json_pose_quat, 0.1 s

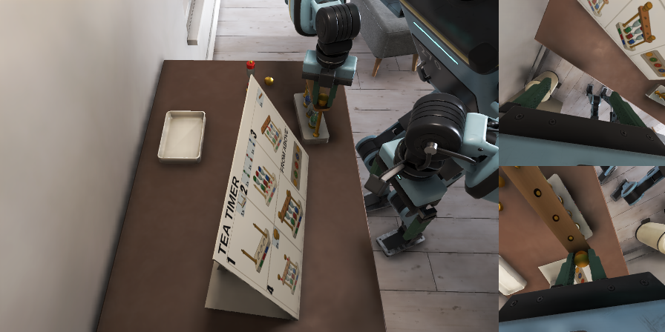R 459 0 153, -1 -1 -100, -83 56 0, 25. L 494 337 207, 0 0 -100, 0 -100 0, 110. Base. Camera 848 589 809, -19 -56 -80, -94 33 -1
{"right": {"position": [0.459, 0.000, 0.153], "rotation": [0.004, 0.470, -0.883, 0.001], "gripper": 0.025}, "left": {"position": [0.494, 0.337, 0.207], "rotation": [0.000, -1.000, 0.000, 0.000], "gripper": 0.110}, "base": [0.000, 0.000, 0.000]}

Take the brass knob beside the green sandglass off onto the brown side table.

{"right": {"position": [0.458, 0.000, 0.155], "rotation": [0.002, 0.488, -0.873, 0.000], "gripper": 0.016}}
